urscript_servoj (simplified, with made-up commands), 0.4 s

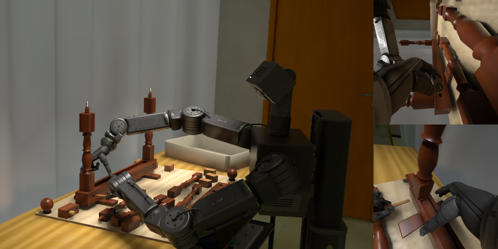R joints 102 33 -116 54 132 -49 -2, 684 -206 106, -18 32 -93, 95 28 -9, 81, tips 13 -10 103, 20 88 105, 5 90 105, -9 33 56, -18 33 50. L joints 57 12 -57 76 81 -38 -81, 619 -114 64, 65 -40 -64, 30 92 -26, 10, tips 13 -28 104, 20 -51 105, 5 -51 105, -9 -36 47, -18 -35 43. Torso joints 608. Base. Camera 261 1556 658, 6 -98 -19, -100 -6 4
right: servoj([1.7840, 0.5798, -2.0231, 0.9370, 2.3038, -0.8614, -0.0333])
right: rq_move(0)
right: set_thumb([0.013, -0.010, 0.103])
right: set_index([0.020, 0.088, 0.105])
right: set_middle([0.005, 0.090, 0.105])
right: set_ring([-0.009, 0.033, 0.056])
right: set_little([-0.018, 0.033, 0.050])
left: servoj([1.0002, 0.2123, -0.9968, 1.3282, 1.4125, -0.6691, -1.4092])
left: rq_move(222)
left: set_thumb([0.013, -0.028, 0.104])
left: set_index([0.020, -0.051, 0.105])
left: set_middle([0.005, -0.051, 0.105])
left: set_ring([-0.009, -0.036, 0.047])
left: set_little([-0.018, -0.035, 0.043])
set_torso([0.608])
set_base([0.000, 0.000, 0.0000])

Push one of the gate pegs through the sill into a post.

right: servoj([1.6957, 0.5052, -2.0092, 0.8555, 2.3077, -0.8048, -0.0556])
right: set_index([0.020, 0.088, 0.104])
right: set_middle([0.005, 0.089, 0.106])
right: set_little([-0.018, 0.033, 0.049])
left: servoj([0.9946, 0.1913, -0.9913, 1.2814, 1.4386, -0.6627, -1.4644])
left: rq_move(255)
left: set_thumb([0.015, -0.041, 0.100])
left: set_index([0.019, -0.044, 0.102])
left: set_middle([0.005, -0.047, 0.103])
left: set_ring([-0.009, -0.035, 0.047])
set_torso([0.607])
set_base([0.000, 0.000, 0.0003])
